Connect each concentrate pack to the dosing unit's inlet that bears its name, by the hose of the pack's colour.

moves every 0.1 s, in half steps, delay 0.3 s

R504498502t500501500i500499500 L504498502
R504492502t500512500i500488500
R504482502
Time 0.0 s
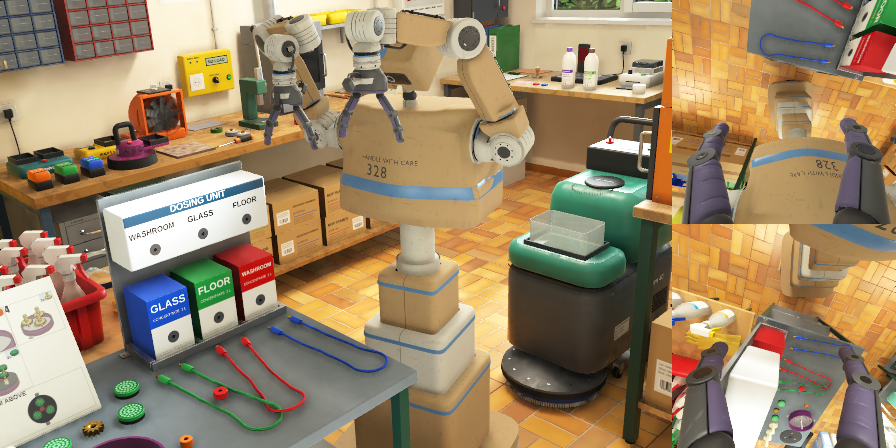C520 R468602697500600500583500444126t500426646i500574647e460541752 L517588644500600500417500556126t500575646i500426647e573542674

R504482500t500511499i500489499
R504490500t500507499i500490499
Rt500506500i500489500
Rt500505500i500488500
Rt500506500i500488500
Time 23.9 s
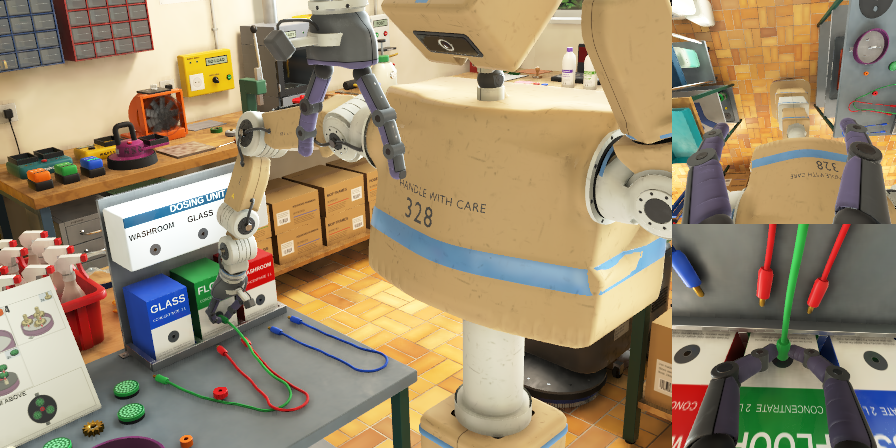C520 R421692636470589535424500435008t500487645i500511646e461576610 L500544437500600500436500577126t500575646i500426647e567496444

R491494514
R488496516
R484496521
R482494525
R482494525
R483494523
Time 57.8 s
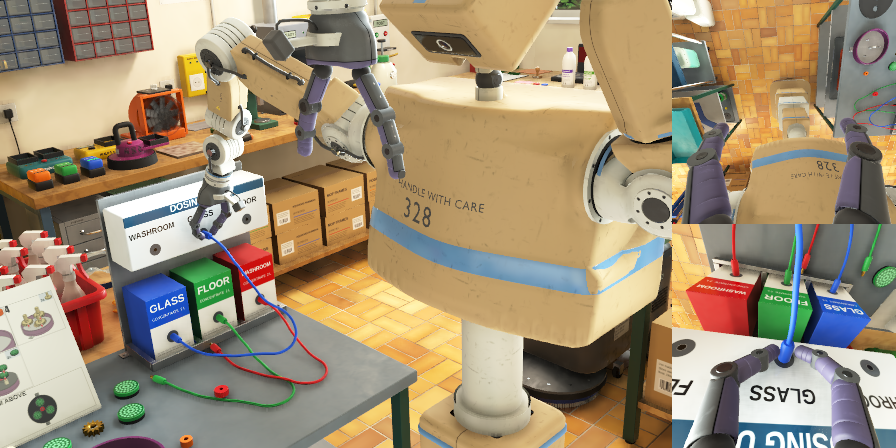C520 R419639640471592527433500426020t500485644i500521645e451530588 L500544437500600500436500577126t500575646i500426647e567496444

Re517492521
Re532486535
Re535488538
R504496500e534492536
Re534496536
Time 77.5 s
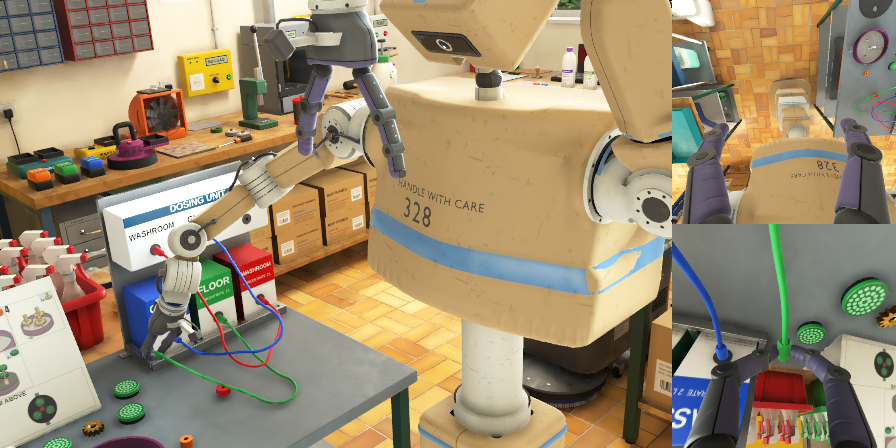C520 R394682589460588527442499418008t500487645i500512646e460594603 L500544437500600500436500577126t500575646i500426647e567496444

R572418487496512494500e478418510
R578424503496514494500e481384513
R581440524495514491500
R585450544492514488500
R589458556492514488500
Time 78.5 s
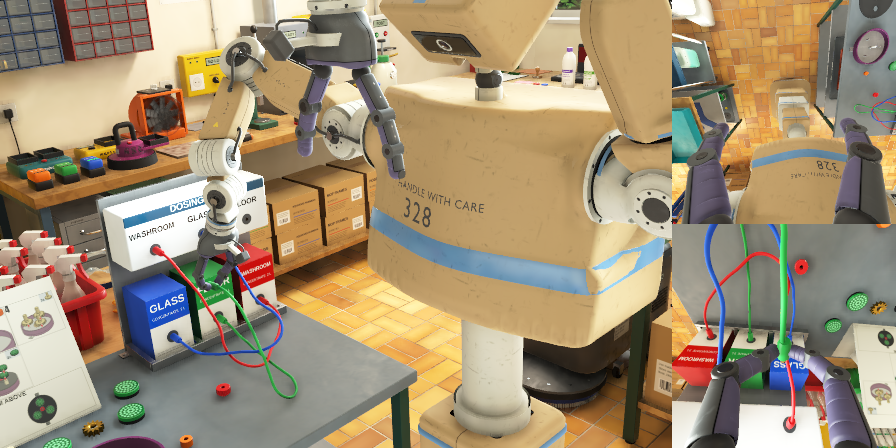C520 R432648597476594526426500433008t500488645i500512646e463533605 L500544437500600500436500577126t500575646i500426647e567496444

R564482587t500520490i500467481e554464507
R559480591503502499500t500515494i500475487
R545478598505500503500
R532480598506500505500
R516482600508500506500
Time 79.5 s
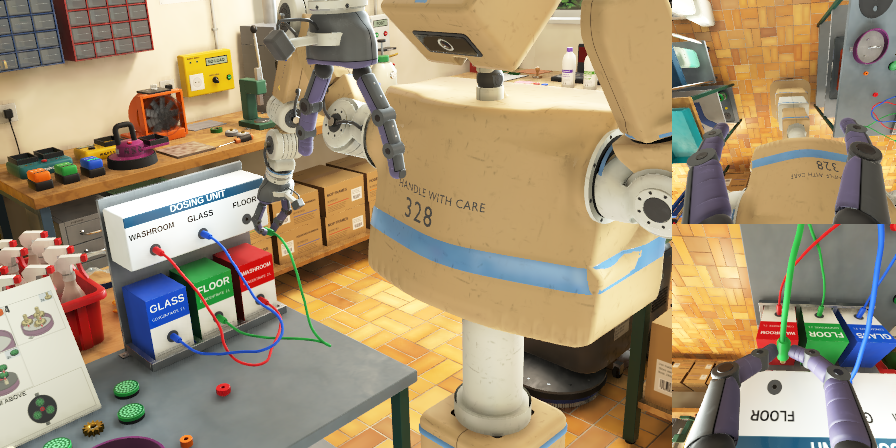C520 R454639646474591531423500436009t500486646i500512646e487522611 L500544437500600500436500577126t500575646i500426647e567496444

R492496512
R501496503502500501500
hold
R503496499
hold
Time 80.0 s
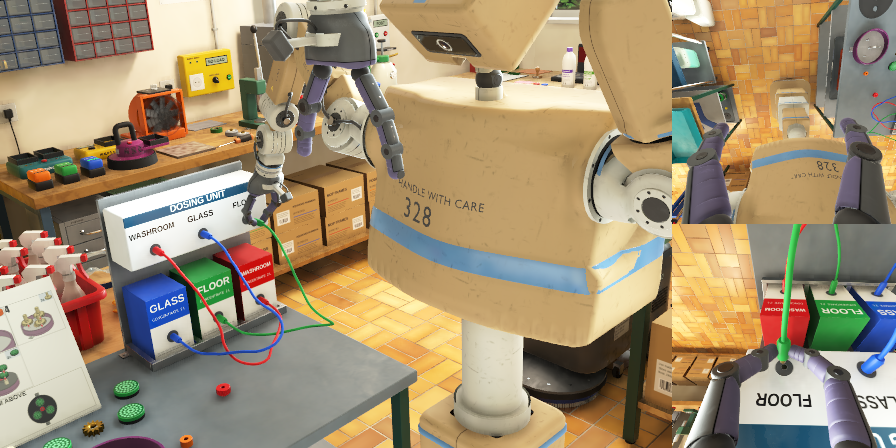C520 R447638655473591533423500436009t500486646i500512646e485524612 L500544437500600500436500577126t500575646i500426647e567496444

hold
hold
R497498505499498502500
R490498513
R487498514498498499500
R488498512
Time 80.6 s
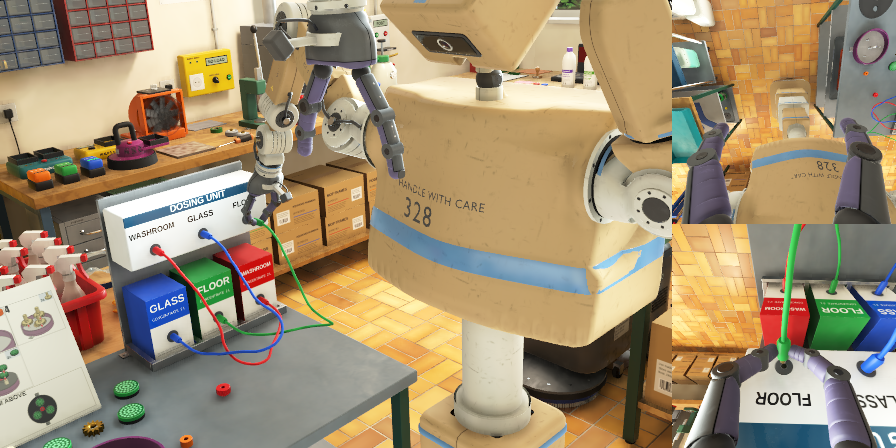C520 R447638655473590533423500436009t500486646i500512646e485525613 L500544437500600500436500577126t500575646i500426647e567496444

R490498513
R491496514
R491496514t500519491i500473485
R489496515t500522488i500468481
R492498512t500526486i500464477
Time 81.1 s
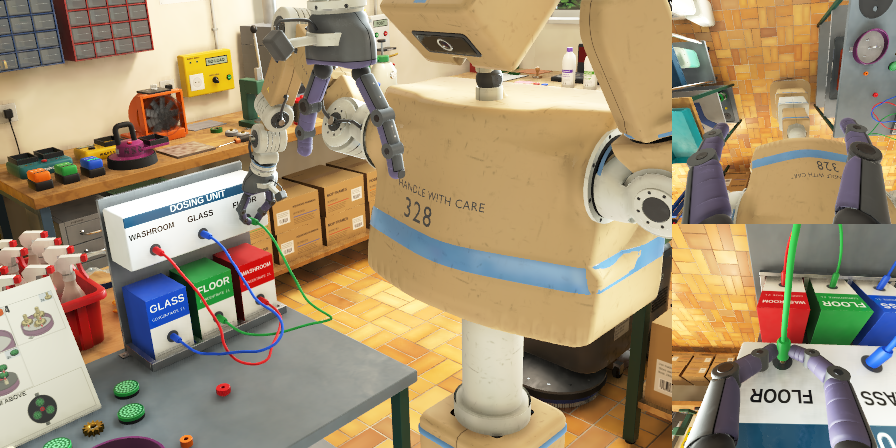C520 R443639658473591532424500435009t500486646i500512646e483527613 L500544437500600500436500577126t500575646i500426647e567496444

Rt500528483i500460472
Rt500531481i500456468
Rt500534478i500453462
hold
hold
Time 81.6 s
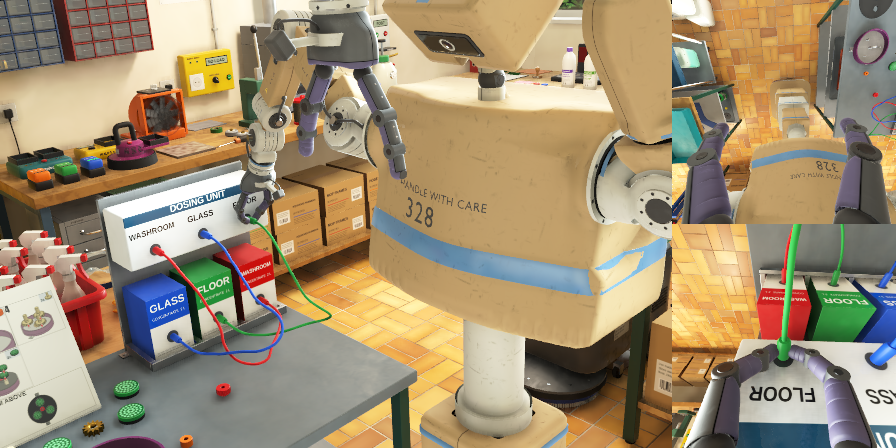C520 R442639660473591531424500435008t500487645i500512646e482528614 L500544437500600500436500577126t500575646i500426647e567497444

R492498512t500533479
R489498515
R485498517
R484498519
hold
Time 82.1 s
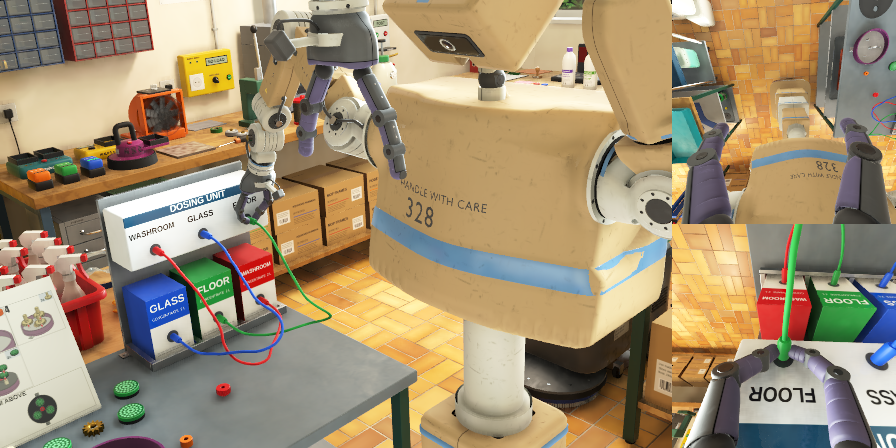C520 R442639660473591531424500435007t500488645i500512645e482529614 L501544437500600500436500577126t500575646i500426647e567497444

hold
R494498508
R498498504
R498498504
hold
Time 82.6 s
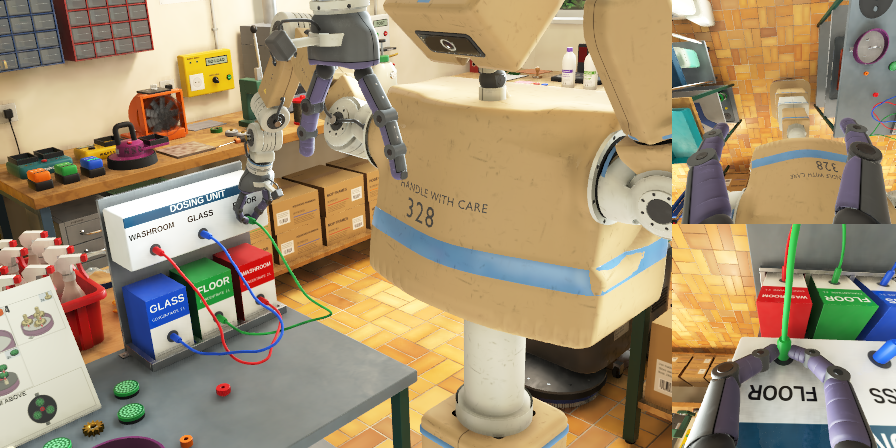C520 R442639661473591531424500435007t500488645i500511645e482529614 L501544437500600500436500577126t500575646i500426647e567497444

hold
R500498500
R503496499
R503496497
hold
hold
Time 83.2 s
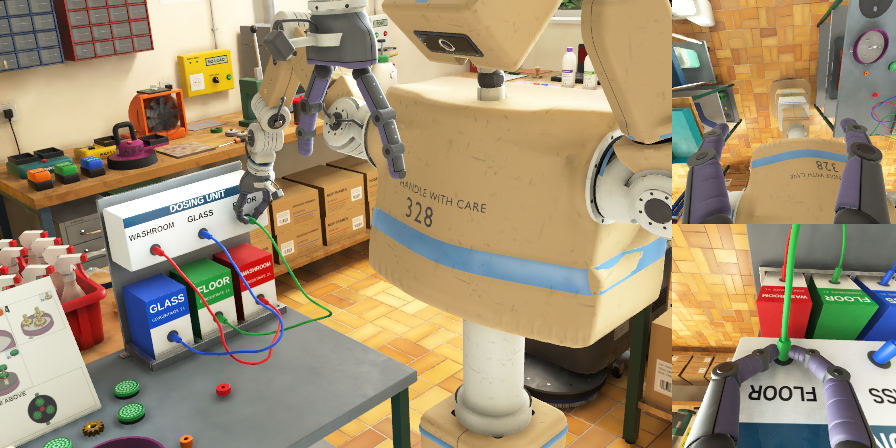C520 R442639661473591532424500435007t500487645i500511645e482528614 L500544437500600500436500577126t500575646i500426647e567497444

Rt500518491i500473485
R503498499t500501500i500499500
Rt500498500i500502500
Rt500496500i500504500
R503498499t500492500i500508500
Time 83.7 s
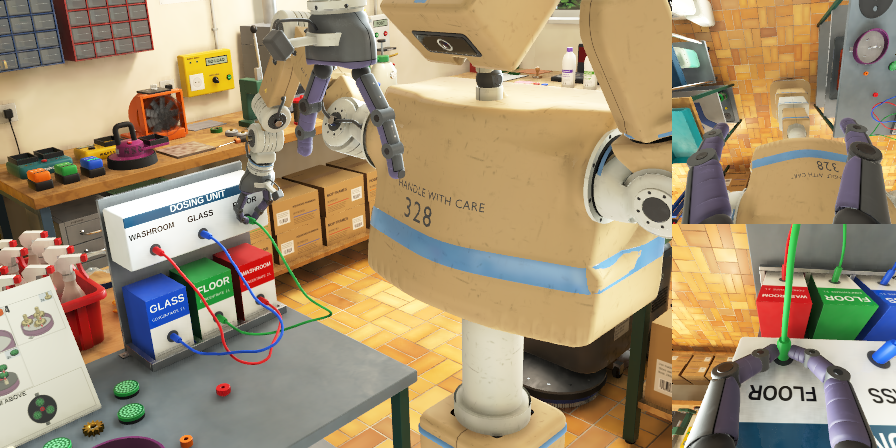C520 R442639661472591532424500435008t500487645i500512645e483528614 L500544437500600500436500577126t500575646i500426647e567496444

Rt500491500i500510500
Rt500494501i500507501
hold
R505490498
R506478496
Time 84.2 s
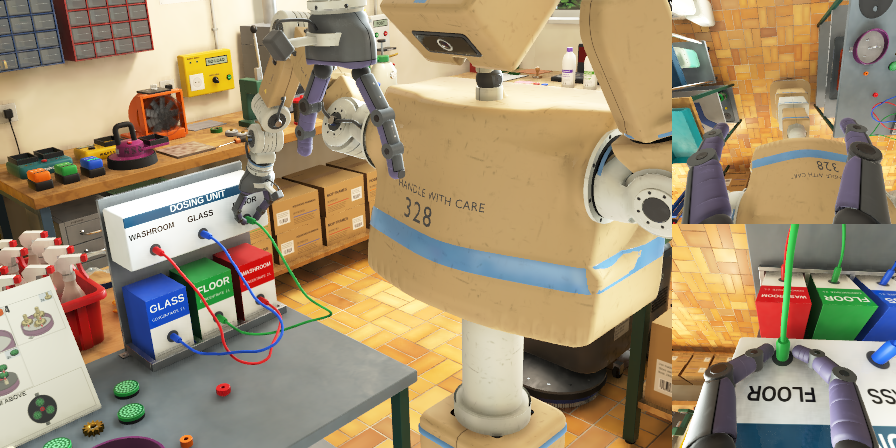C520 R441639661472591532424499435027t500477645i500521646e483528614 L500544437500600500436500577126t500575646i500426647e567496444

R510462492
R516444485
R530444468
R550462444
R563486430
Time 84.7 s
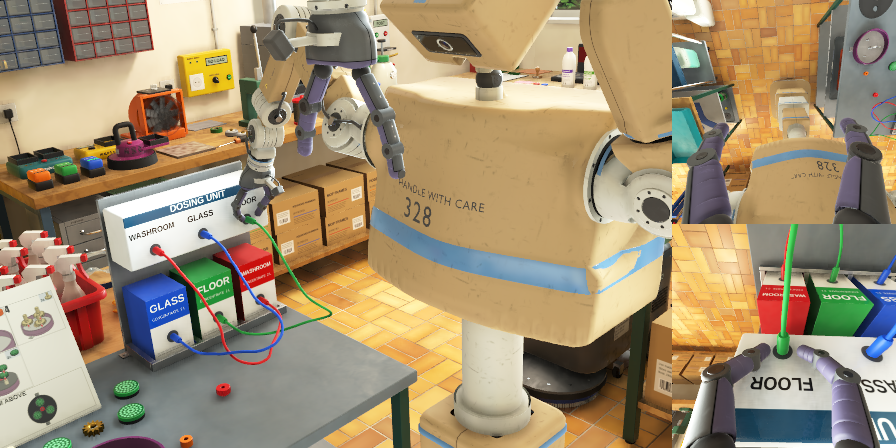C520 R442635660472591532424500435030t500476646i500523647e484524612 L500544437500600500436500577126t500575646i500426647e567496444

R569506426e519474482
R567520427e492486483
R561528434e466500487
R548528445e459510494
R532520464e471512502
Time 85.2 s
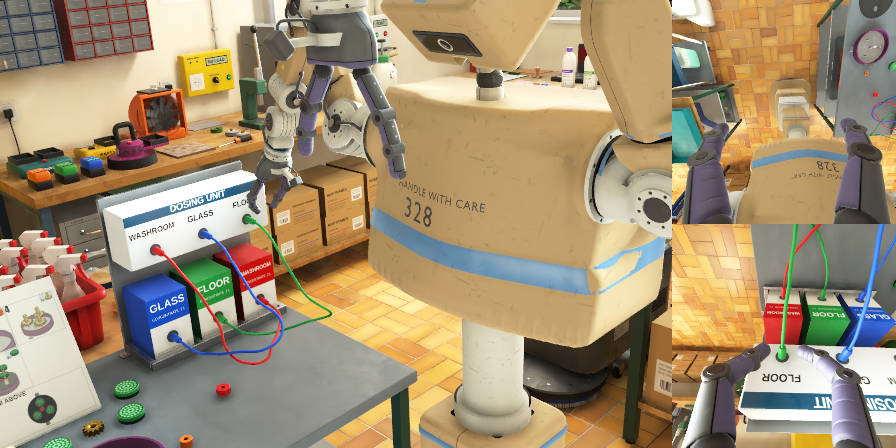C520 R457628642472590532424500435030t500476646i500523647e491512604 L500544437500600500436500577126t500575646i500426647e567496444

R520510481
hold
hold
R503498499
hold
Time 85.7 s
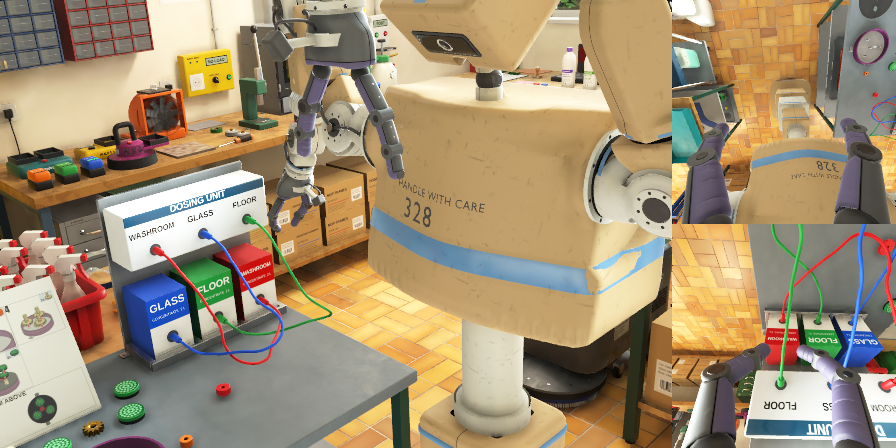C520 R466634632472591532424500435030t500476646i500523647e486514604 L500544437500600500436500577126t500575646i500426647e567496444

hold
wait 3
R504498500
hold
hold
hold
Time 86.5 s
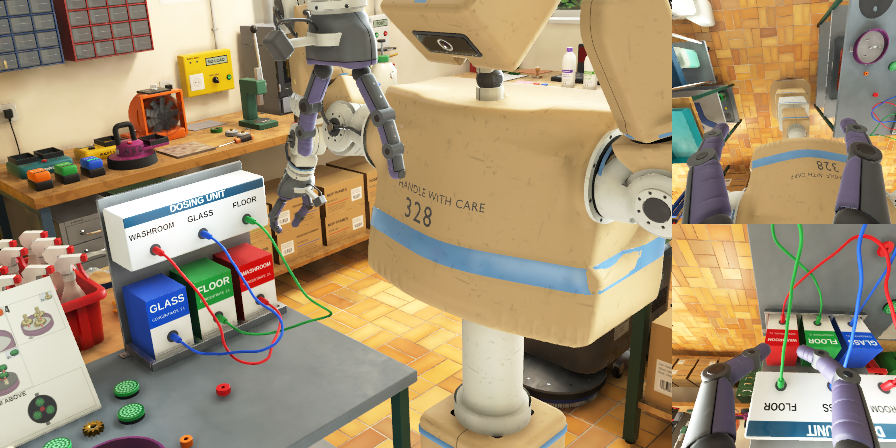C520 R466634632472591532424499435030t500476646i500523647e486514604 L500544437500600500436500577126t500575646i500426647e567496444

R510492507t500490500i500510500
R518486517e499494493
R531474532e492492488
R541466545e491490487
R547460555e487496490
R548460558e480504495
R547460555e481510502
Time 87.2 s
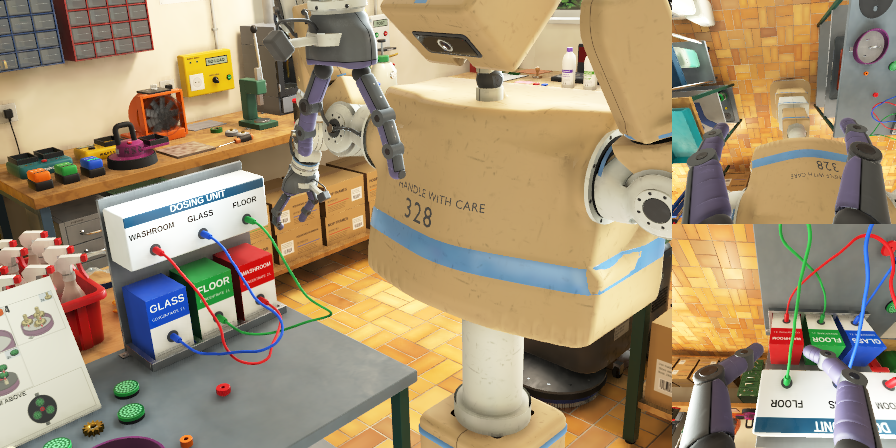C520 R470632636472591532424500435048t500467646i500531647e486513603 L500544437500600500436500577126t500575646i500426647e567497444

R544462549e499506506
R533470537e512502508
R523482522
R513490510
R505496503
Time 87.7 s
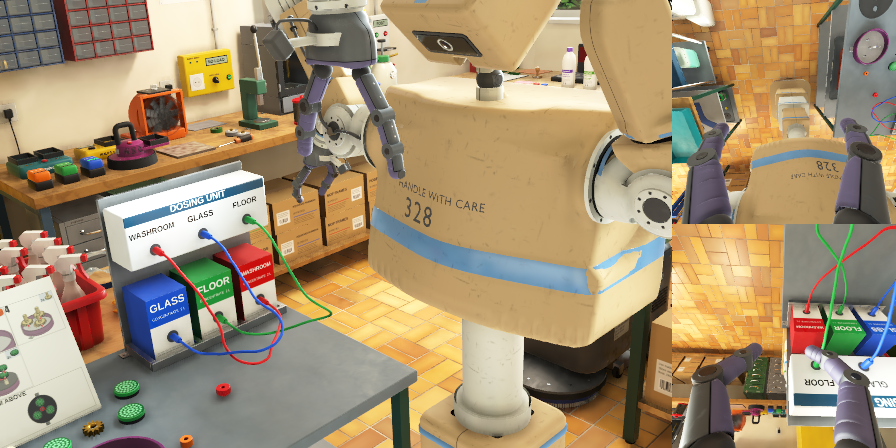C520 R482622650473591532424500435050t500466646i500533647e483513602 L500544437500600500436500577126t500575646i500426647e567497444

hold
hold
hold
hold
hold
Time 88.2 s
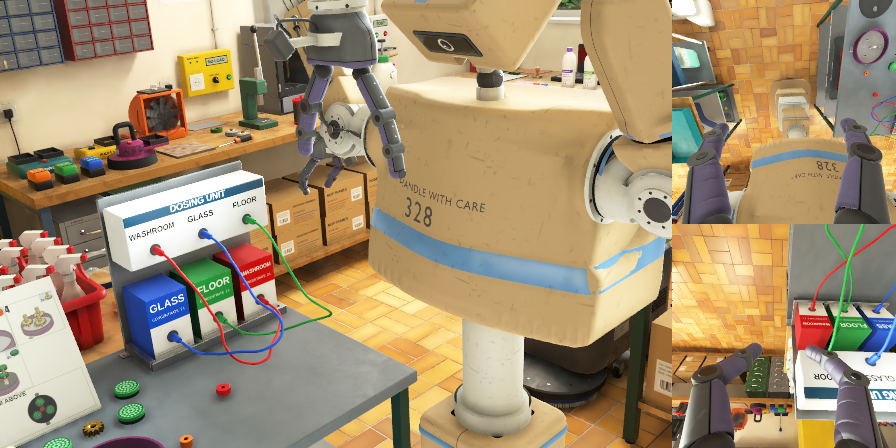C520 R484620654472591532424499435050t500466646i500533647e485513603 L500544437500600500436500577126t500575646i500426647e567496444

hold
hold
hold
hold
hold
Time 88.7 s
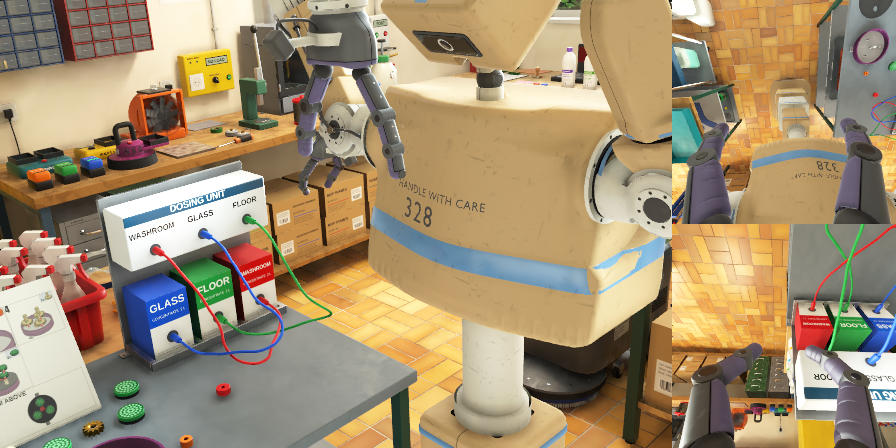C520 R484620654472591532424499435050t500466646i500533647e485513603 L500544437500600500436500577126t500575646i500426647e567496444

done
